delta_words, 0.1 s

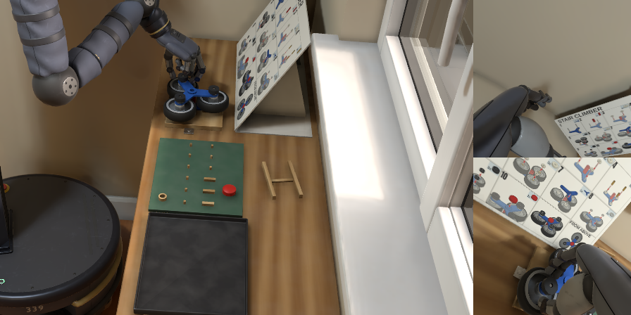R -58 980 1533, 0 100 0, 99 0 -14, 35, tips 15 21 124, 24 72 126, 7 72 126, -10 40 63, -22 40 57. L 101 503 1657, 0 100 0, -97 0 -24, 96, tips 15 12 123, 21 -106 124, 4 -106 125, -13 -107 122, -28 -104 102. Camera 1815, 5 63 78, 100 -8 0

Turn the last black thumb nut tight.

R right 1 near 1 ccw 26 open 1t500500500i500500500m500500500r500500502l500500501 L near 1
